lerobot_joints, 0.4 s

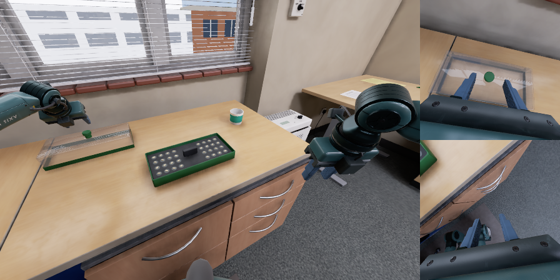R joints 86 74 -73 129 87 -95 54, 381 -292 893, 21 -2 -98, 0 -100 2, 41. L joints 89 51 -85 60 -118 59 -141, 686 488 894, 61 27 -75, 40 -92 -1, 60. Torso joints 260. Base. Head -3 36. Camera 117 -4 1204, 81 -4 -59, -5 -100 0
{"right_j1.pos": 86.4, "right_j2.pos": 73.6, "right_j3.pos": -72.7, "right_j4.pos": 128.9, "right_j5.pos": 87.3, "right_j6.pos": -95.1, "right_j7.pos": 54.3, "right_grip.pos": 37, "left_j1.pos": 89.0, "left_j2.pos": 51.0, "left_j3.pos": -84.9, "left_j4.pos": 59.8, "left_j5.pos": -117.5, "left_j6.pos": 59.2, "left_j7.pos": -141.4, "left_grip.pos": 54, "t1.pos": 259.9, "forward.pos": 0.0, "left.pos": 0.0, "turn_left.pos": 0.0, "pan.pos": -2.9, "tilt.pos": 35.9}

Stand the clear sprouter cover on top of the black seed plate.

{"right_j1.pos": 86.4, "right_j2.pos": 73.6, "right_j3.pos": -72.7, "right_j4.pos": 128.9, "right_j5.pos": 87.3, "right_j6.pos": -95.1, "right_j7.pos": 54.3, "right_grip.pos": 37, "left_j1.pos": 85.6, "left_j2.pos": 46.7, "left_j3.pos": -85.0, "left_j4.pos": 51.3, "left_j5.pos": -116.7, "left_j6.pos": 54.0, "left_j7.pos": -144.2, "left_grip.pos": 48, "t1.pos": 259.9, "forward.pos": 0.0, "left.pos": 0.0, "turn_left.pos": 0.0, "pan.pos": -2.9, "tilt.pos": 35.9}
